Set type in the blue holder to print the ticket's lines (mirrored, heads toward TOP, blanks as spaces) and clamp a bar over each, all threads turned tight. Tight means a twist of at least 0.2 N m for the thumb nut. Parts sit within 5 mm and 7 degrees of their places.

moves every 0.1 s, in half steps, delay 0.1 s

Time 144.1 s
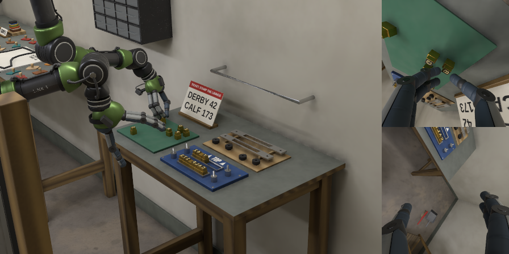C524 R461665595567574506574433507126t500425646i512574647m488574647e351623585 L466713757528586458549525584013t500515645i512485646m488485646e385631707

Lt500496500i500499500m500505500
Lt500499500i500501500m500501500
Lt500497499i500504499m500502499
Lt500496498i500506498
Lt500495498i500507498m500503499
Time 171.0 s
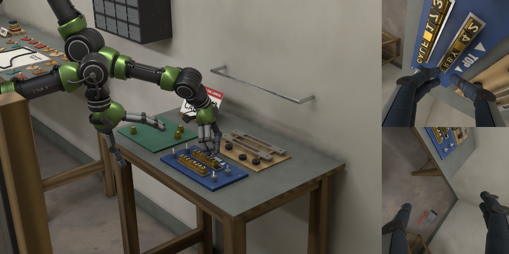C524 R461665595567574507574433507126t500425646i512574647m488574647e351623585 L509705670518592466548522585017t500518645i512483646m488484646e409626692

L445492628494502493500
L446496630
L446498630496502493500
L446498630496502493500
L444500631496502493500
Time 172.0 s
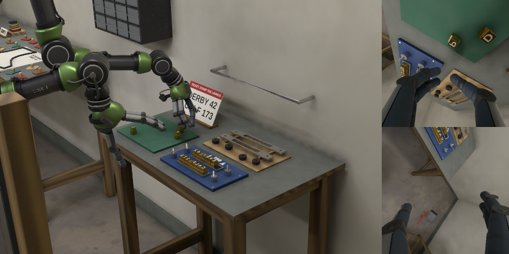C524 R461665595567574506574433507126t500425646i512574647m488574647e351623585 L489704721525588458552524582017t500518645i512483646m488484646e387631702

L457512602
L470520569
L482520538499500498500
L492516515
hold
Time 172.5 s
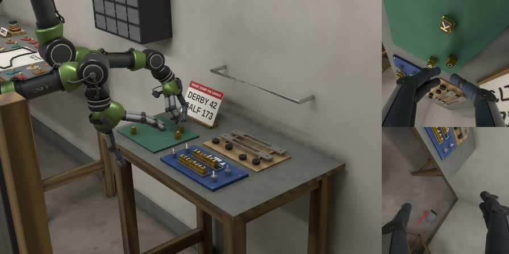C524 R461665595567574506574433507126t500425646i512574647m488574647e351623585 L483708735526587457553525581017t500518645i512483646m488484646e387631704

hold
hold
L498498501
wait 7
L499500496
hold
hold
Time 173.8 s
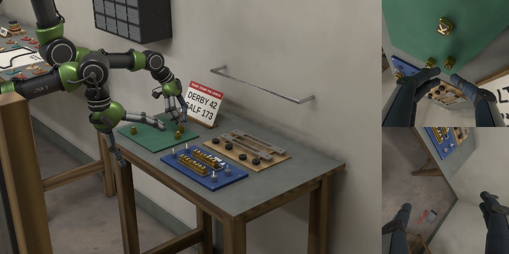C524 R461665595567574506574433507126t500425646i512574647m488574647e351623585 L483708735526586457553525581017t500518645i512483646m488484646e387631704

hold
hold
L499508498
L502518499
L502526499
L500528500t500496500i500504500m500503500
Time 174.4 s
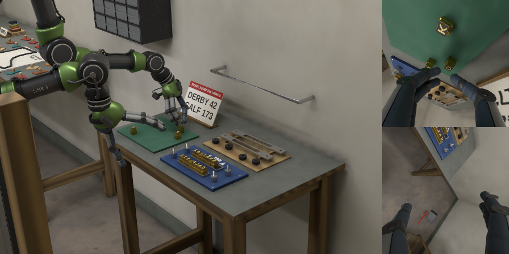C524 R461665595567574506574433507126t500425646i512574647m488574647e351623585 L483709735526586457553525581017t500518645i512483646m488484646e388631704

L499522498m500504500
L499514498t500496500i500505500
Lt500496500i500505500m500504500
Lt500499500i500501500m500499500
L498500501t500496498i500503498m500502499
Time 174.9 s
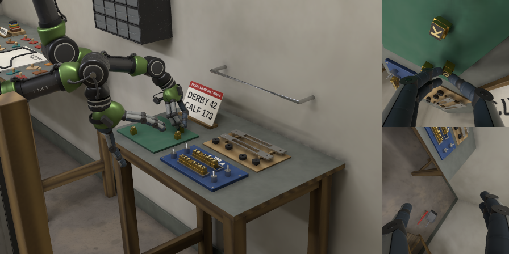C524 R461665595567574506574433507126t500425646i512574647m488574647e351623585 L484714735526586457553525581010t500514645i512487647m488488646e389631705

Lt500495498i500504498m500502499
Li500505498m500504499
hold
L498494499
L498470499i500506498
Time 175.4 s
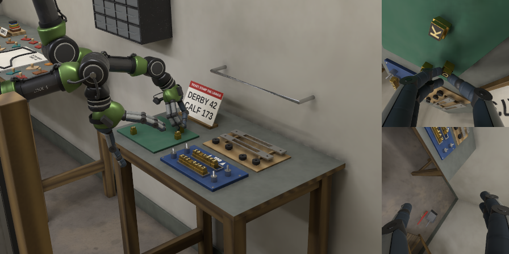C524 R461665595567574506574433507126t500425646i512574647m488574647e351623585 L484714735526586457553525581006t500512645i512486646m488491645e389631705

L500442494
L513426465
L526426432502500501500
L539446397503498503500
L549466375504498505500
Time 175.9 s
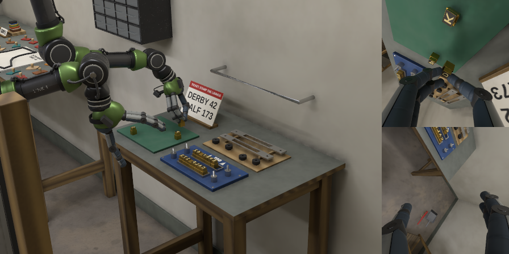C524 R461665596567574506574433507126t500425646i512574647m488574647e351623585 L485705731526587457553524581006t500512645i512486646m488492645e386631703

L554484362504498505500
L557492359504498505500
L557496357504496505500
L559498356503496503500
L557498357503496503500
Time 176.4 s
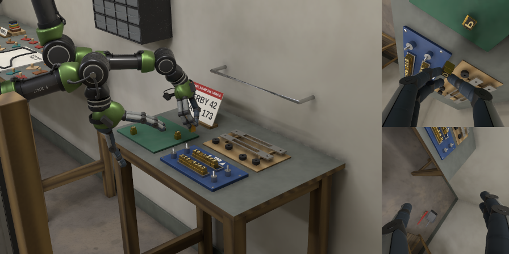C524 R461665595567574506574433507126t500425646i512574647m488574647e351623585 L497701703523589461550524583006t500512645i512486646m488492645e392630700

L559498356504498505500
L557498357504498505500
L557498357504498505500
L555500359503498503500
L552504369503498503500
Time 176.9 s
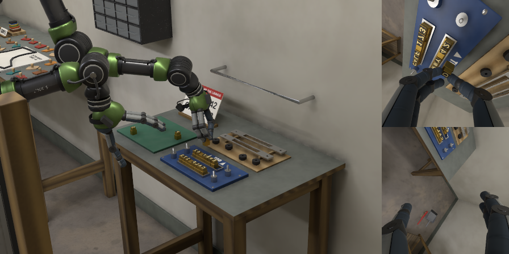C524 R461665595567574506574433507126t500425646i512574647m488574647e351623585 L509701675521591464548523585006t500512645i512486646m488492645e407626693

L538514400
L523520435
L510518468
L502510487500500500500
hold
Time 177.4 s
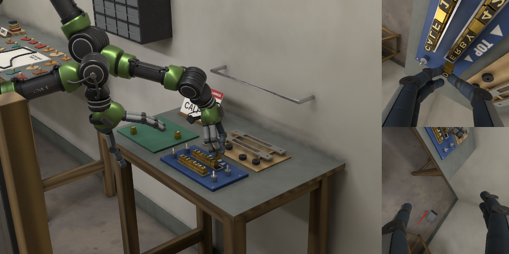C524 R461665595567574506574433507126t500425646i512574647m488574647e351623585 L515704659520592465547523586006t500512645i512486646m488492645e417622687

hold
hold
hold
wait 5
L499498502
hold
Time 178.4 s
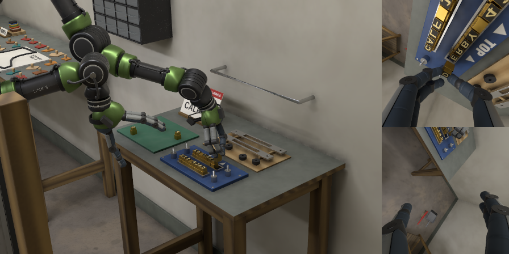C524 R461665595567574506574433507126t500425646i512574647m488574647e351623585 L515705658520592465547523586006t500512645i512486646m488492645e418621686

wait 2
L498502501502502501500
L498504499504504501500
L498508499
L498512499
L498512501
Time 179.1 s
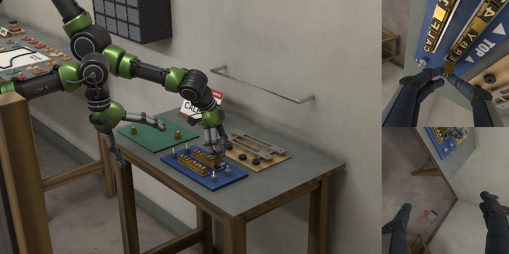C524 R461665595567574506574433507126t500425646i512574647m488574647e351623585 L515706658519592466548521585006t500512645i512486646m488492645e419621686

L498512501
L496512501
L497510503
L497508503
L497508505
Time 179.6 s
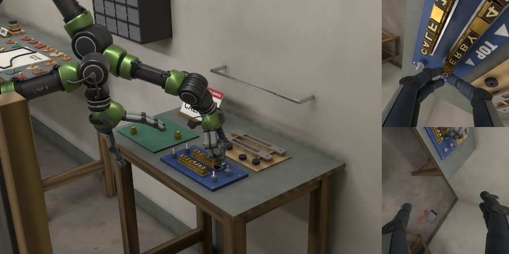C524 R461665595567574506574433507126t500425646i512574647m488574647e351623585 L515708658519592467548521585006t500512645i512486646m488492645e420620685

L495508506
L495508506
L495508504
L496508501
L496508501
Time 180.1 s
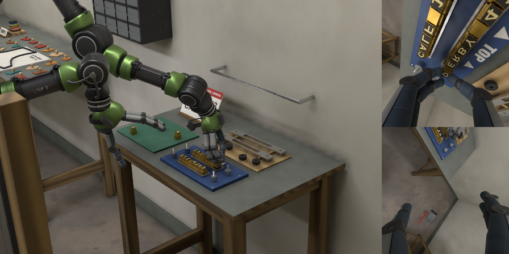C524 R461665595567574506574433507126t500425646i512574647m488574647e351623585 L515710659519592467548521585006t500512645i512486646m488492645e420620685

L498510501
L498510501
L498508501
hold
hold
